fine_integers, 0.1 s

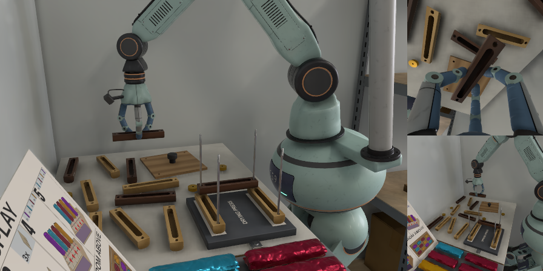R 447 -151 126, 0 0 -100, -1 -100 0, 33, tips 0 -25 146, 21 13 146, -20 13 146. Base. Camera 537 885 444, -26 -92 -31, -96 27 0
44696,-15131,12648,31392,-216,-17,3340,0,-2527,14629,2077,1301,14633,-2046,1314,14643,0,0,0

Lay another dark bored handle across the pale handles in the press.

42498,-10440,14440,31454,-225,-117,1838,0,-730,13853,1504,106,14192,-1575,75,14229,-3,-1,-1
